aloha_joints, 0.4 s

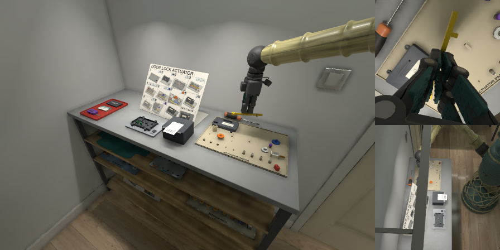R joints 150 41 22 96 -50 -72 128, 739 -412 140, -1 -1 -100, -96 28 0, 4. Torso joints 482. Base. Camera 138 -16 490, 82 -14 -55, -17 -98 0
[2.619, 0.721, 0.388, 1.676, -0.869, -1.263, 2.241, 0.03, 0.482, 0.000, 0.000, 0.000]

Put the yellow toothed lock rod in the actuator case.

[2.476, 0.647, 0.614, 1.664, -0.894, -1.280, 1.725, 0.00, 0.481, 0.000, 0.000, -0.001]
